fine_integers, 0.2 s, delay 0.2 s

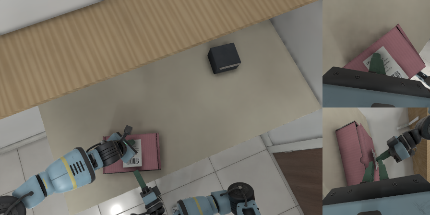R 398 60 117, 93 33 -14, 16 -3 99, 14. L 525 64 100, 21 -32 -93, -83 -55 0, 0. Base. Camera 415 -33 1069, 24 -5 -97, -19 -98 1
39764,6007,11718,11959,15447,14220,1414,52537,6357,10004,25671,-13823,5033,0,0,0,0

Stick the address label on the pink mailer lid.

37853,5089,9741,11976,15396,14289,1415,52485,6247,8810,25663,-13824,4919,0,6,-4,-1
